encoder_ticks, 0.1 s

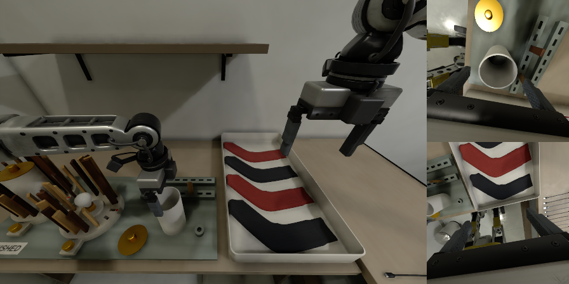R joints 129 51 -101 115 -60 98 -117, 353 -197 375, 0 0 -100, 0 -100 0, 110. L joints 95 44 -99 118 -89 84 -16, 376 147 189, 0 0 -100, 100 2 0, 106. Torso joints 438. Base. Camera 128 2 548, 82 2 -58, 2 -100 0
3517,2632,894,3354,1366,3159,718,110,3128,2553,927,3393,1032,3003,1872,106,438,0,0,2048

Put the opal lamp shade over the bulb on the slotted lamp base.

3517,2631,894,3354,1366,3159,718,110,3107,2554,915,3391,1006,2986,1871,106,438,0,0,2048
